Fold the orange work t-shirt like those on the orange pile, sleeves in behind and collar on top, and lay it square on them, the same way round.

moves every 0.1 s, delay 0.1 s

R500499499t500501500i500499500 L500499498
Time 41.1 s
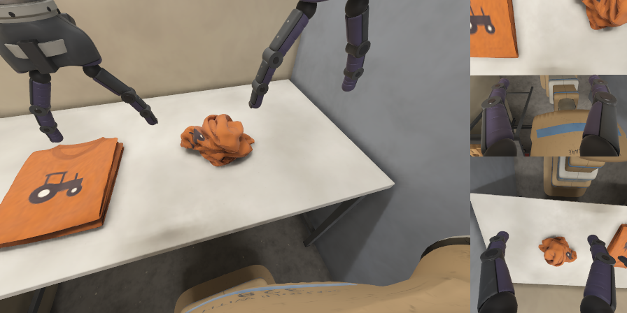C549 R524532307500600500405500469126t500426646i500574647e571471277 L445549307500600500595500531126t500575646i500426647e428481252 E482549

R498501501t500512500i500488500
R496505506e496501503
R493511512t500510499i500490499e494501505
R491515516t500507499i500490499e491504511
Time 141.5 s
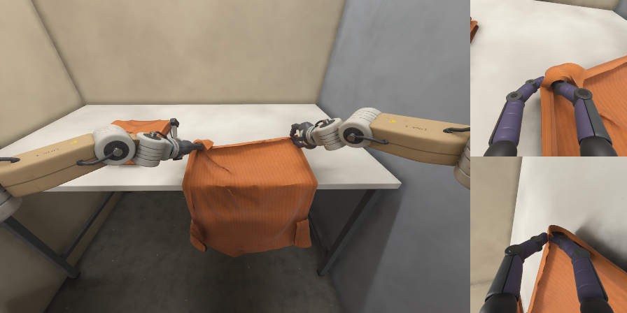C536 R557587403487550586532584456000t500493647i500508648e597538297 L463589385525550583597481482000t500507647i500490648e403549289 E497535

hold
hold
hold
hold
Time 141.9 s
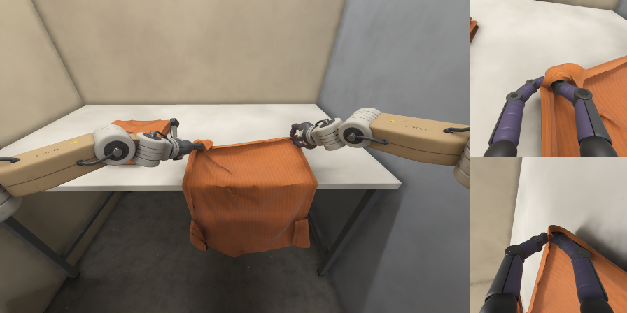C536 R557587403487550586532584456000t500493647i500508648e597538297 L463589385525550583597481482000t500507647i500490648e403549289 E497535

hold
hold
hold
hold
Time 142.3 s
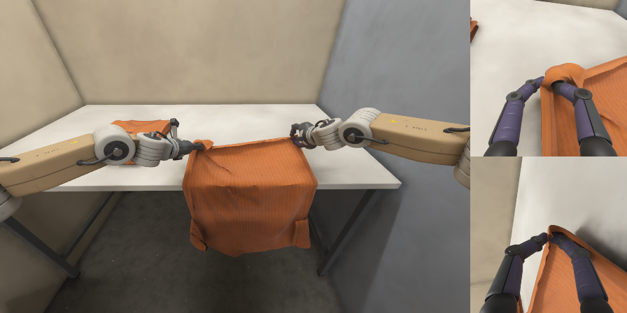C536 R557587403487550586532584456000t500493647i500508648e597538297 L463589385525550583597481482000t500507647i500490648e403549289 E497535

hold
E499507
E496528
E492555
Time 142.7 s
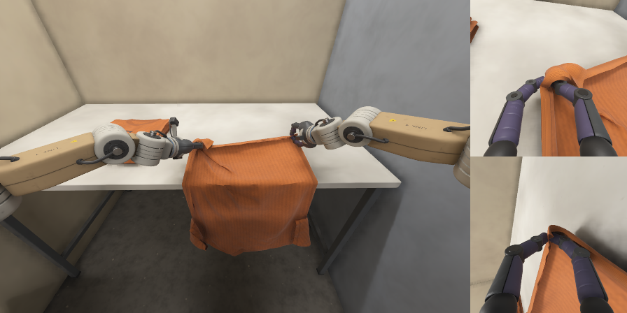C537 R557587404487550586532584456000t500493647i500508648e597538298 L463588385525550583597481482000t500507647i500490648e403549289 E497536

E490571
E490567
E493545
hold
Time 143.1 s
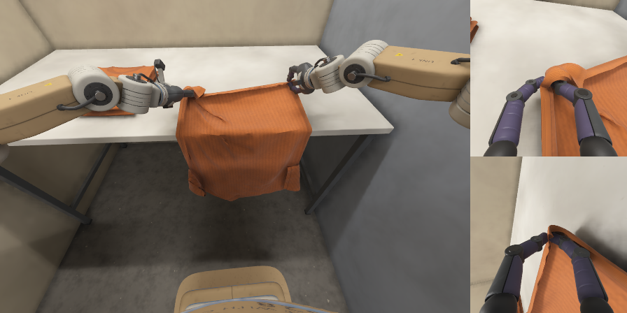C552 R550581408484550585533584457000t500493647i500508648e594532304 L457583386522550584597481486000t500507647i500490648e400543288 E495552

hold
hold
hold
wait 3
B502500500
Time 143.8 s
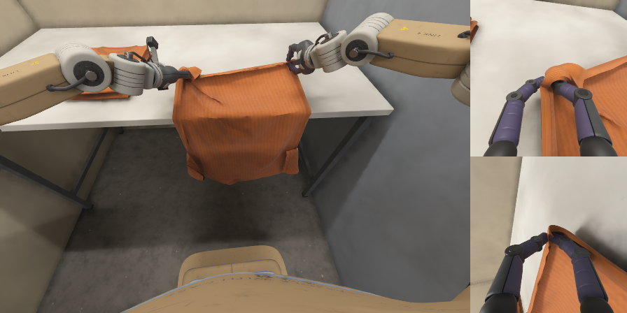C555 R548580409483550585534584457000t500493647i500508648e593531306 L455582387521550584597481487000t500507647i500490648e400542288 E494554

B506500500
B511500500
B515500500
B520500500
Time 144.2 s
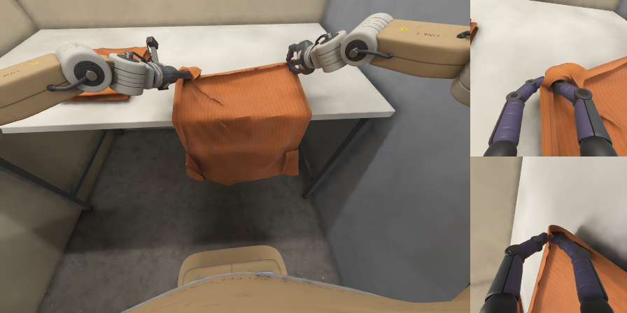C555 R548580410483550585534584457000t500494647i500508648e593531306 L455582387521550584597481487000t500507647i500490648e400542288 E494554

B523499500
B527499500
B529500500
B533500500
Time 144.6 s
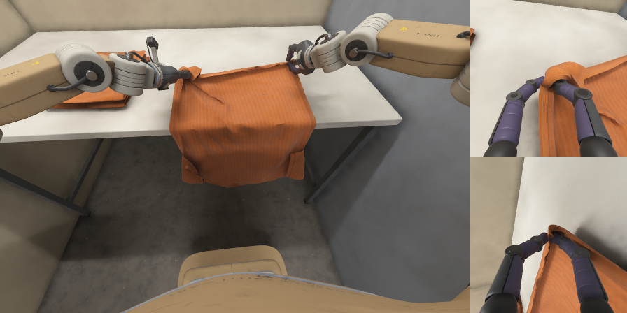C555 R548580410483550585534584457000t500493647i500508648e593531304 L455582387521550584597481487000t500507647i500490648e400542286 E494554

B536500500
B538499500
B539499500
B541499500
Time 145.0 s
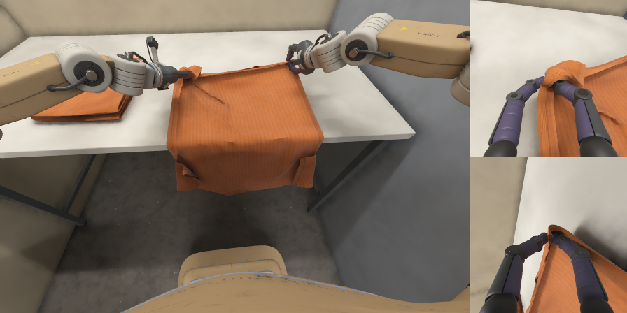C555 R548580409483550585534584457000t500493647i500508648e593531304 L455582387521550584597481487000t500507647i500490648e400542286 E494554

B543500500
B543500500
B544500500
B544499500
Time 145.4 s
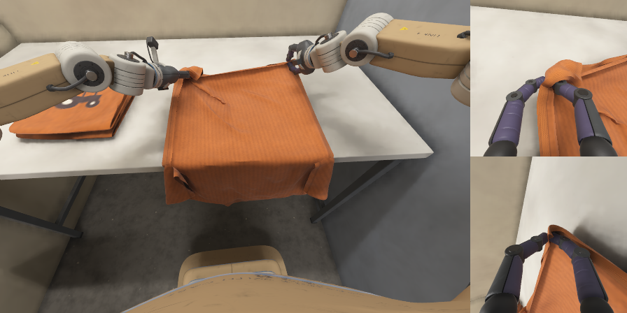C555 R548580409483550585534584457000t500493647i500508648e594531303 L455582387521550584597481487000t500507647i500490648e400542285 E494554

B543499500
B542499500
B541500500
B540500500
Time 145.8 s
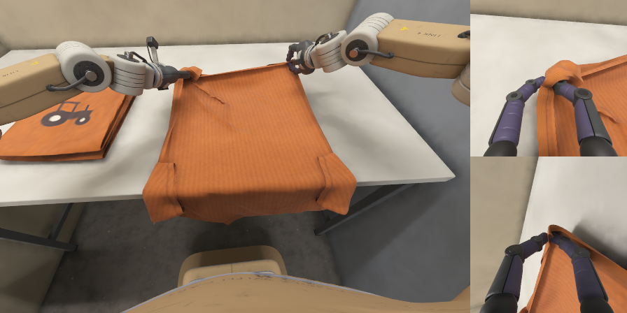C555 R548580409483550585534584457000t500493647i500508648e594531303 L455582387521550584597481487000t500507647i500490648e400542285 E494554

B538500500
B535499500
B532499500
B529500500
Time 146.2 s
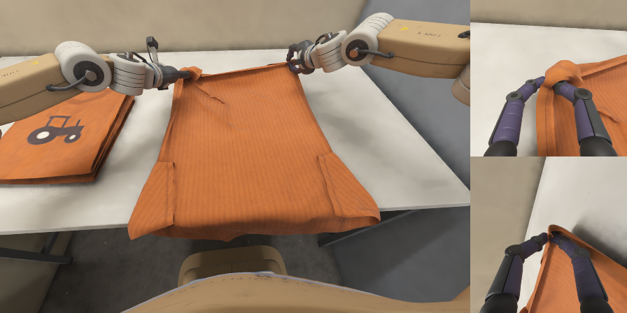C555 R548580409483550585534584457000t500493647i500508648e594531303 L455582386521550584597481487000t500507647i500490648e400542285 E494554

B526500500
B522500500
B519500500
B515500500
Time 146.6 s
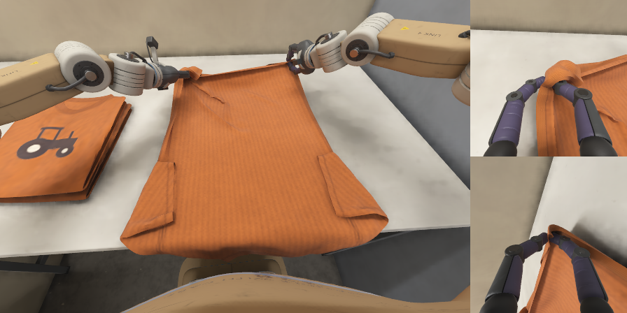C555 R548580409483550585534584457000t500493647i500508648e594531304 L455582386521550584597481487000t500507647i500490648e400542286 E494554

B511499500
B506499500
hold
hold
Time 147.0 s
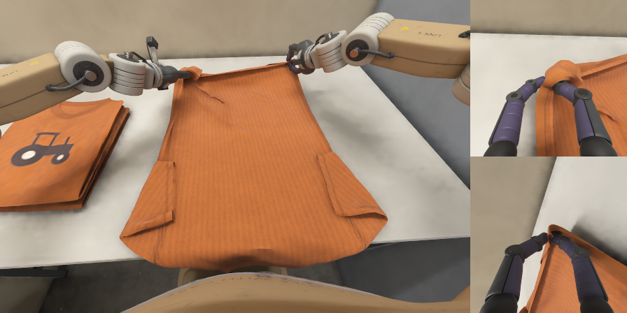C555 R548580409483550585534584457000t500493647i500508648e593531305 L455582386521550584597481487000t500507647i500490648e400542287 E494554

hold
hold
hold
hold
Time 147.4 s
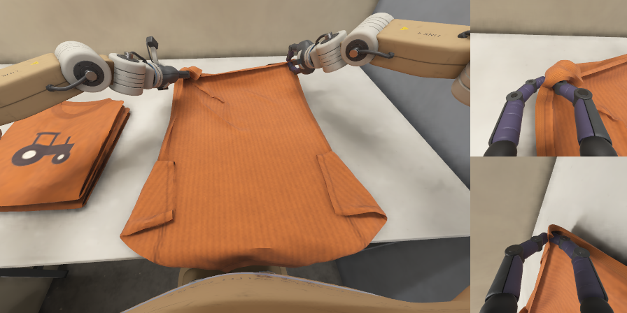C555 R548580409483550585534584457000t500493647i500508648e593531305 L455582387521550584597481487000t500507647i500490648e400542287 E494554

hold
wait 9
B501500500
B507500500
B517500500
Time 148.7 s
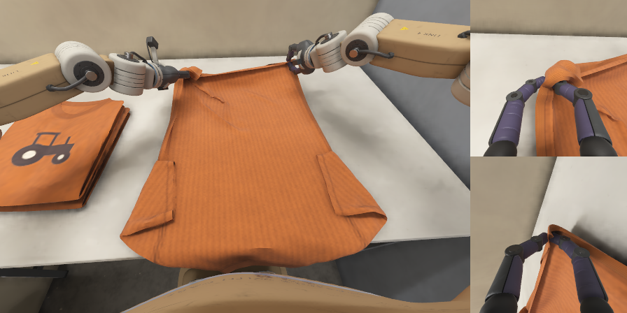C555 R548580409483550585534584457000t500493647i500508648e593531306 L455582387521550584597481487000t500507647i500490648e400542288 E494554

B525500500
B528500500
B525500500
B517500500
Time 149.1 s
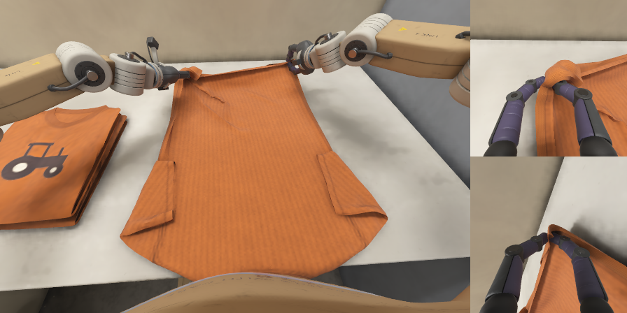C555 R548581409483550585534584457000t500493647i500508648e593531304 L455582387521550584597481487000t500507647i500490648e400542286 E494554

hold
hold
hold
hold
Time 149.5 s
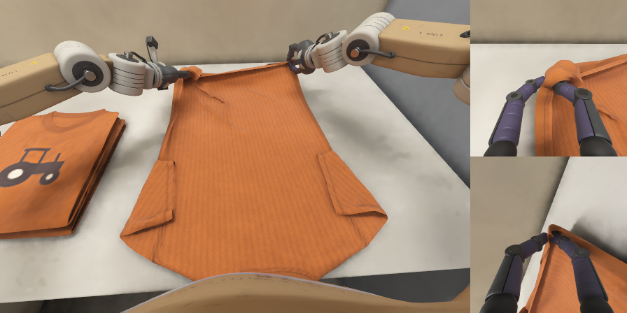C555 R549579409483550585534584458000t500493647i500508648e594531305 L455581386521549584597481487000t500507647i500490648e399542287 E494554

hold
hold
hold
hold
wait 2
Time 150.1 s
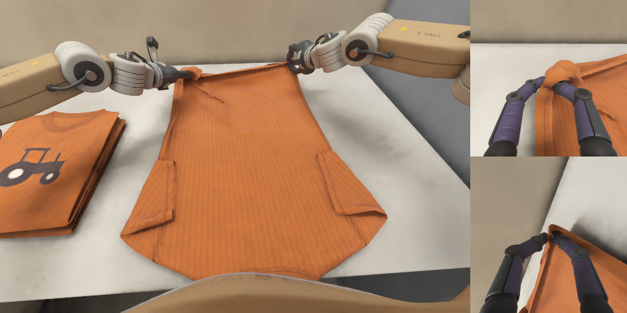C555 R548580409483550585534584457000t500493647i500508648e593531306 L455582387521550584597481487000t500507647i500490648e400542287 E494554

R498498499500499498500 L501498499
R496498498501498497500 L503498499
R494498498501496495500 L506497500500501501500
R492498498501495494500 L508497500
R490498499502494493500 L509497500500502501500
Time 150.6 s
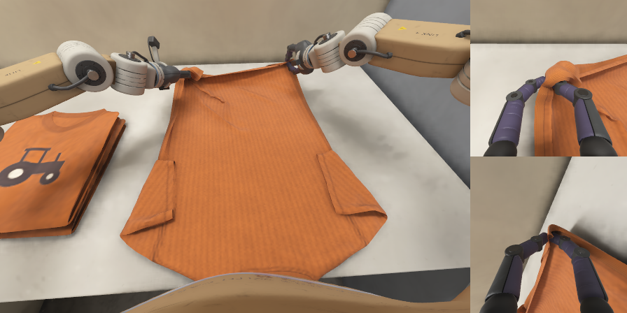C555 R547580409483550585539583459000t500494647i500508648e592530306 L456582387521550584597481487000t500507647i500490648e401542288 E494554

R489498499502494492500 L509497501
R489498499502493491500 L510497501499501501500
R488498498502493490500 L512497501499502502500
R488499498502493490500 L511497501
